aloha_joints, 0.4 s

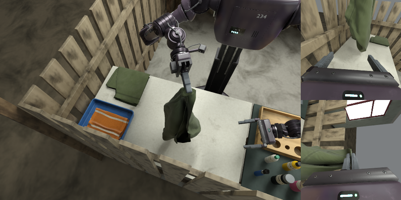R joints 33 50 -2 131 -62 -25 2, 546 -158 628, 84 48 -24, 21 12 97, 4. L joints 13 46 -21 91 -54 20 26, 514 139 294, 32 -88 -34, -94 -34 0, 110. Torso joints 934. Base. Camera 885 -120 1211, -39 -24 -89, -35 93 -9
[0.233, 0.805, -0.373, 1.595, -0.940, 0.349, 0.454, 1.00, 0.579, 0.876, -0.034, 2.279, -1.083, -0.445, 0.039, 0.04, 0.934, 0.000, 0.000, 0.000]

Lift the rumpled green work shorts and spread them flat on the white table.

[0.232, 0.805, -0.372, 1.596, -0.940, 0.349, 0.454, 1.00, 0.578, 0.877, -0.032, 2.280, -1.081, -0.445, 0.037, 0.05, 0.935, 0.000, 0.000, 0.000]
